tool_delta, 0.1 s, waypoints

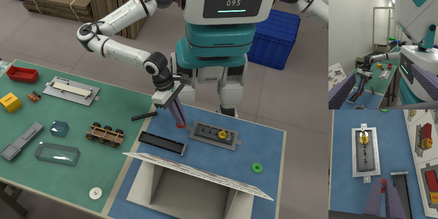R 69 880 624, 36 90 -24, -54 0 -84, 9. L 500 500 782, -99 10 3, 1 -20 98, 128. Camera 982, 0 79 61, 100 -1 0

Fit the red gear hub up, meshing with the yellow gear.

R553463533507501484491 L500500500500500500500
